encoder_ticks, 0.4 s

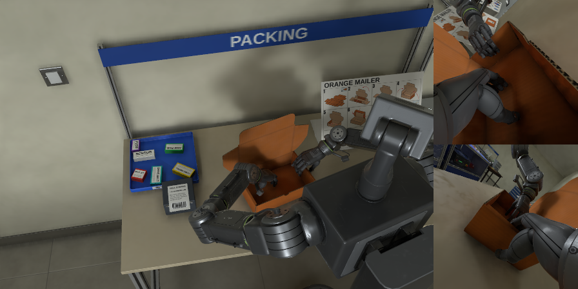R joints 35 45 -60 81 112 -53 -85, 452 -141 40, 1 29 -96, 3 96 29, 31, tips 12 19 104, 18 64 104, 3 61 105, -11 60 102, -24 80 90. L joints 45 29 -77 83 73 -43 -35, 463 22 14, 1 0 -100, -20 98 -1, 57, tips 12 -5 104, 19 -75 105, 4 -75 105, -11 -75 102, -23 -76 91. Torso joints 832. Base. Camera -295 492 1327, 61 -22 -76, -39 -92 -5
2441,2555,1364,2973,3323,1451,1080,31,12,19,104,18,64,104,3,61,105,-11,60,102,-24,80,90,2562,2379,1173,2995,2883,1561,1647,57,12,-5,104,19,-75,105,4,-75,105,-11,-75,102,-23,-76,91,832,0,0,2048

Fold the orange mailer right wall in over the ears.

2446,2556,1361,2980,3317,1453,1094,32,13,17,104,18,63,105,3,62,105,-11,62,102,-23,72,91,2554,2371,1170,2972,2889,1568,1629,56,12,-5,105,18,-74,106,4,-73,106,-11,-75,102,-23,-76,92,832,0,0,2048
